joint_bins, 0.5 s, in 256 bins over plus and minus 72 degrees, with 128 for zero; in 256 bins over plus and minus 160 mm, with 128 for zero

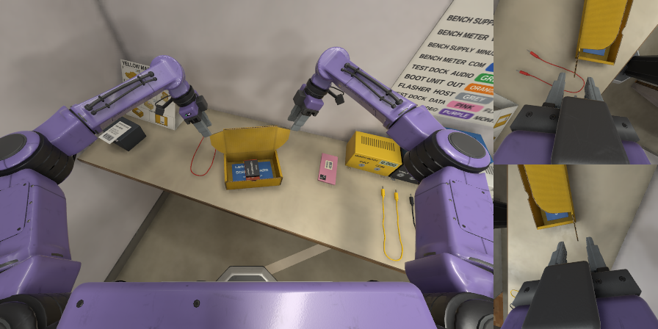R joints 88 32 95 62 -43 -105 -32, 623 -170 206, -6 30 -95, 100 9 -3, 40. L joints 91 37 91 76 -46 -96 -17, 595 140 206, -1 -31 -95, -100 -9 4, 40. Torso joints 798. Base. Head 0 56. Camera 122 0 682, 56 0 -83, 0 -100 0

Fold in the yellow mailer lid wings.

124 121 125 119 128 130 124 109 124 124 125 123 126 133 125 108 128 128 128 128 128 128
